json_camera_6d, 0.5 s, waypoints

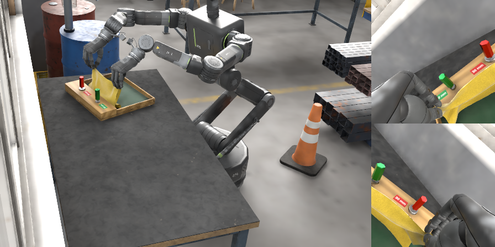R -440 -269 2174, -20 89 41, -71 16 -68, 0, tips 15 32 123, 21 45 124, 4 44 124, -13 47 122, -28 49 109. L -303 -173 2038, -21 88 42, 78 -11 62, 0, tips 15 -36 126, 21 -49 125, 4 -49 127, -13 -47 122, -28 -49 109. Base. Camera 1074, 8 -85 -53
{"right": {"position": [-0.440, -0.269, 2.174], "rotation": [0.675, 0.430, -0.599, -0.711, 0.162, -0.685], "gripper": 0.000, "thumb": [0.015, 0.032, 0.123], "index": [0.021, 0.045, 0.124], "middle": [0.004, 0.044, 0.124], "ring": [-0.013, 0.047, 0.122], "little": [-0.028, 0.049, 0.109]}, "left": {"position": [-0.303, -0.173, 2.038], "rotation": [-0.591, -0.462, 0.661, 0.778, -0.109, 0.619], "gripper": 0.000, "thumb": [0.015, -0.036, 0.126], "index": [0.021, -0.049, 0.125], "middle": [0.004, -0.049, 0.127], "ring": [-0.013, -0.047, 0.122], "little": [-0.028, -0.049, 0.109]}, "base": [0.000, 0.000, 0.000]}

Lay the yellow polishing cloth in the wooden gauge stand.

{"right": {"position": [-0.392, -0.229, 2.250], "rotation": [0.675, 0.430, -0.599, -0.710, 0.160, -0.686], "gripper": 0.000, "thumb": [0.016, 0.039, 0.121], "index": [0.020, 0.040, 0.122], "middle": [0.004, 0.044, 0.124], "ring": [-0.013, 0.048, 0.122], "little": [-0.028, 0.049, 0.109]}, "left": {"position": [-0.255, -0.132, 2.114], "rotation": [-0.590, -0.463, 0.661, 0.778, -0.108, 0.619], "gripper": 0.000, "thumb": [0.016, -0.054, 0.120], "index": [0.020, -0.042, 0.123], "middle": [0.005, -0.044, 0.124], "ring": [-0.013, -0.047, 0.122], "little": [-0.028, -0.049, 0.109]}, "base": [0.000, 0.000, 0.000]}
